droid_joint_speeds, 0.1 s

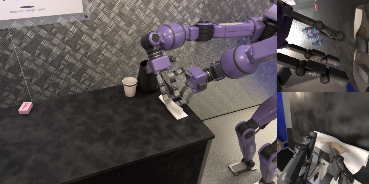R joints 115 44 -63 37 117 -91 24, 766 -56 950, -14 57 -81, -10 -82 -56, 38. L joints 142 36 -124 103 19 -77 -137, 773 -43 979, 99 0 -17, -17 0 -99, 128. Torso joints 333. Camera 1194 672 1536, -30 -77 -57, -93 36 1

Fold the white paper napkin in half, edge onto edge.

[0.06, 0.19, 0.07, 0.13, 0.01, -0.15, 0.06, 0.70, 0.00, -0.01, 0.00, 0.00, 0.00, 0.00, 0.00, 0.00, 0.000]
